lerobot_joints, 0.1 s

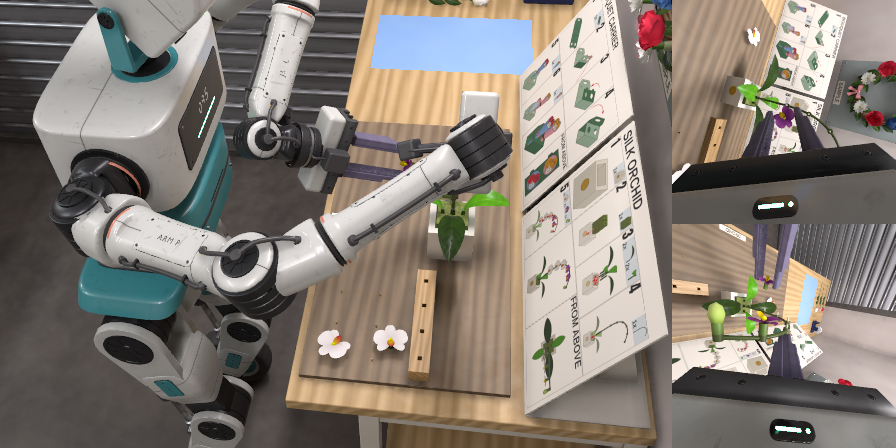R joints 103 27 -79 59 132 -80 37, 572 -32 358, -1 77 -64, 0 64 77, 0. L joints 128 -10 -112 111 76 -99 63, 463 18 247, 81 36 -46, 31 40 86, 38. Torso joints 380. Base. Camera 549 -896 1149, -15 64 -75, 99 16 -6
{"right_j1.pos": 102.9, "right_j2.pos": 27.3, "right_j3.pos": -79.4, "right_j4.pos": 59.0, "right_j5.pos": 132.5, "right_j6.pos": -80.4, "right_j7.pos": 36.9, "right_grip.pos": 0, "left_j1.pos": 128.0, "left_j2.pos": -9.6, "left_j3.pos": -112.2, "left_j4.pos": 111.4, "left_j5.pos": 75.6, "left_j6.pos": -99.1, "left_j7.pos": 62.9, "left_grip.pos": 29, "t1.pos": 380.1, "forward.pos": 0.0, "left.pos": 0.0, "turn_left.pos": 0.0}

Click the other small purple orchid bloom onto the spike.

{"right_j1.pos": 102.8, "right_j2.pos": 27.6, "right_j3.pos": -79.3, "right_j4.pos": 59.5, "right_j5.pos": 132.4, "right_j6.pos": -80.2, "right_j7.pos": 37.1, "right_grip.pos": 0, "left_j1.pos": 131.1, "left_j2.pos": -9.7, "left_j3.pos": -109.1, "left_j4.pos": 115.0, "left_j5.pos": 67.2, "left_j6.pos": -101.3, "left_j7.pos": 80.6, "left_grip.pos": 29, "t1.pos": 380.2, "forward.pos": 0.0, "left.pos": 0.1, "turn_left.pos": 0.0}
